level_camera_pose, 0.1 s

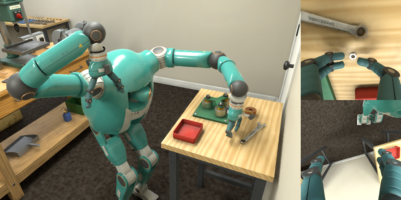R -191 430 789, 0 100 0, 68 0 73, 126, tips 0 -75 146, 12 74 147, -12 74 147. L 344 720 906, -1 100 2, -59 1 -81, 27, tips 0 22 130, 12 -21 130, -12 -22 130. Base. Camera 1591, -3 50 87, 100 5 0
R452608447500600500568500573126t500500500i500500500m500500500 L586680476499600502441501419027t500500500i500500500m500500500 B500500500

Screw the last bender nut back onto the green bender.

L586681475500600501443501418027i500501500
